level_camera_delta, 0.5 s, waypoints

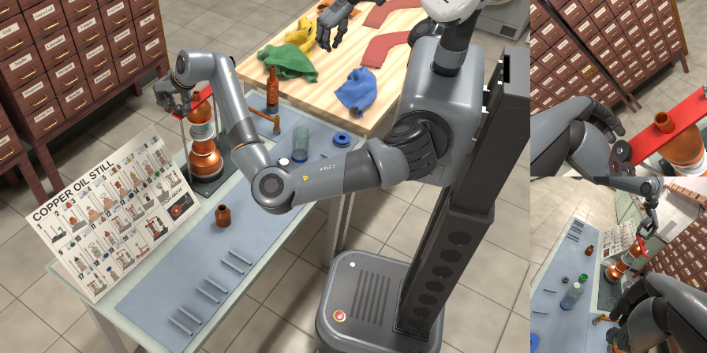R 201 837 1292, 0 100 0, -87 0 -49, 9, tips 17 34 123, 25 60 124, 6 59 125, -13 40 67. L -239 855 1022, 0 100 2, 81 1 -58, 37, tips 17 -20 124, 26 -73 124, 6 -74 125, -13 -40 67. Base. Camera 1956, 0 74 67, 100 0 0

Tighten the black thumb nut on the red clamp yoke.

R500500500500501500501t500499500i500501500m500499499r500500499 L462498510498497500498t500497499i500500500m500500500r500500500 B500500501
